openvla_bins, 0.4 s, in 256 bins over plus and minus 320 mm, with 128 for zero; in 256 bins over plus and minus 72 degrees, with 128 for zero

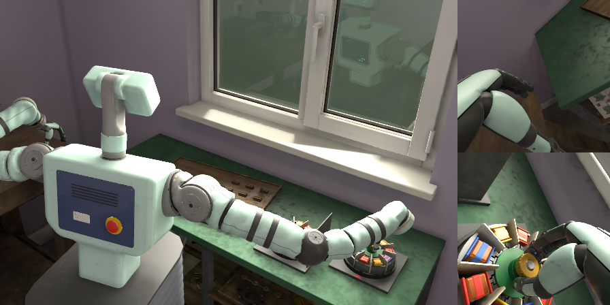R 446 285 1437, -1 88 48, 4 -48 87, 28, tips 12 19 104, 20 59 106, 5 60 105. L -633 -26 1696, -2 87 49, -34 45 -82, 81, tips 13 10 103, 18 -89 104, 3 -90 105. Base. Camera 1782, 1 -87 -49

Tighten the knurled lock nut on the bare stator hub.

128 128 128 129 124 125 32 128 130 128 128 126 128 128 127 128 128 128 128 128 128 128 255 128 128 128 128 128 128 128 128 128 128 128 128
